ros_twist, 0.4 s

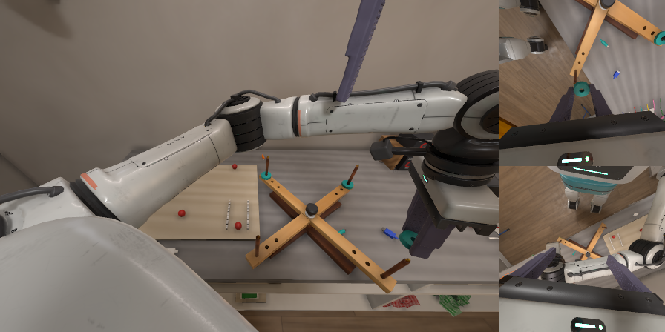R 372 7 474, 0 0 -100, 0 100 0, 128. L 452 -123 214, 5 -25 -97, 97 22 0, 39. Base. Head 36 40. Camera 139 49 530, 62 44 -64, 58 -81 0

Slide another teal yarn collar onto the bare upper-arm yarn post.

right_twist: {linear: {x: 0.000, y: 0.000, z: 0.000}, angular: {x: 0.00, y: 0.00, z: 0.00}}
right_gripper: {position: 0.128}
left_twist: {linear: {x: -0.030, y: -0.048, z: -0.014}, angular: {x: 0.01, y: 0.01, z: -0.04}}
left_gripper: {position: 0.029}
cmd_vel: {linear: {x: 0.000, y: 0.000}, angular: {z: 0.000}}
head: {pan: 0.00, tilt: 0.00}
